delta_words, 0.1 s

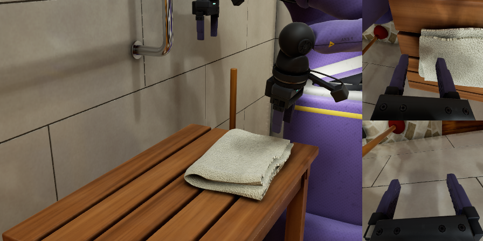R 71 164 1226, 0 100 0, -52 0 -85, 68. L 202 293 836, -3 97 24, -61 17 -77, 40. Camera 808, -1 32 95, 100 2 0

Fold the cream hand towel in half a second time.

R right 0 L up 5 near 2 tipright 1
